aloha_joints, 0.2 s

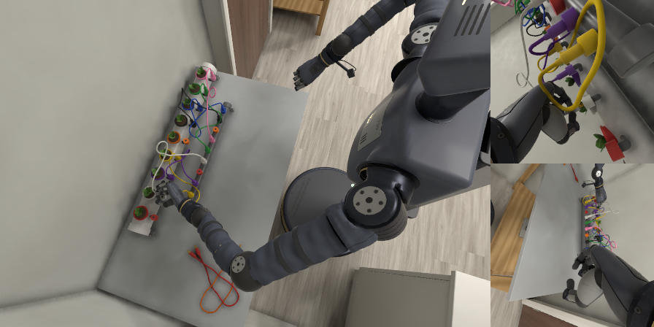R joints 57 85 -100 128 30 -18 -3, 383 -282 141, 40 -15 -90, 34 94 0, 11, tips 18 28 106, 18 66 108, 6 43 74, -10 40 66, -21 39 60. L joints 55 48 -99 65 -76 -35 79, 701 381 132, 87 46 -17, -47 88 0, 0, tips 17 -36 106, 18 -57 108, 7 -45 62, -10 -43 56, -22 -42 51. Torso joints 782. Base. Camera 249 414 1106, 19 -28 -94, -90 -43 -5
[0.963, 0.834, -1.722, 1.136, -1.332, -0.609, 1.373, 0.00, 0.017, -0.036, 0.106, 0.018, -0.057, 0.108, 0.007, -0.045, 0.062, -0.010, -0.043, 0.056, -0.022, -0.042, 0.051, 0.993, 1.481, -1.751, 2.229, 0.532, -0.316, -0.058, 0.12, 0.018, 0.028, 0.106, 0.018, 0.066, 0.108, 0.006, 0.043, 0.074, -0.010, 0.040, 0.066, -0.021, 0.039, 0.060, 0.782, 0.000, 0.000, 0.000]

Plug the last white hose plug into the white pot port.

[0.957, 0.836, -1.723, 1.138, -1.332, -0.614, 1.373, 0.00, 0.020, -0.053, 0.095, 0.023, -0.040, 0.097, 0.007, -0.045, 0.062, -0.010, -0.043, 0.055, -0.021, -0.041, 0.051, 0.994, 1.479, -1.751, 2.229, 0.534, -0.318, -0.059, 0.12, 0.018, 0.028, 0.106, 0.018, 0.066, 0.107, 0.006, 0.043, 0.074, -0.010, 0.040, 0.066, -0.021, 0.039, 0.059, 0.781, 0.000, 0.000, 0.000]
